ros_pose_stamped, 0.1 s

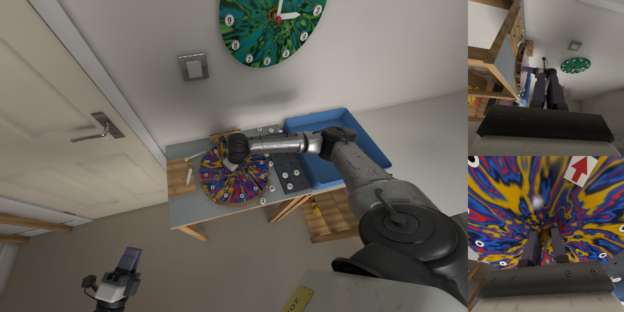R 447 -275 39, 8 0 -100, 5 -100 1, 21. L 418 164 118, 57 -82 2, -1 1 100, 8. Base. Head -43 59. Camera 209 -46 692, 37 -35 -86, -69 -73 0
right_pose: {position: {x: 0.4465, y: -0.2749, z: 0.0391}, orientation: {x: 0.999, y: 0.025, z: 0.040, w: 0.002}}
right_gripper: {position: 0.0212}
left_pose: {position: {x: 0.4182, y: 0.1635, z: 0.1178}, orientation: {x: 0.669, y: 0.207, z: 0.212, w: 0.681}}
left_gripper: {position: 0.0080}
base: {forward: 0.0000, left: 0.0000, turn_left: 0.000}
head: {pan: -0.758, tilt: 1.038}

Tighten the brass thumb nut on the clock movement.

right_pose: {position: {x: 0.4469, y: -0.2743, z: 0.0390}, orientation: {x: 0.974, y: -0.222, z: 0.039, w: 0.012}}
right_gripper: {position: 0.0181}
left_pose: {position: {x: 0.4184, y: 0.1635, z: 0.1178}, orientation: {x: 0.669, y: 0.207, z: 0.212, w: 0.681}}
left_gripper: {position: 0.0090}
head: {pan: -0.759, tilt: 1.037}
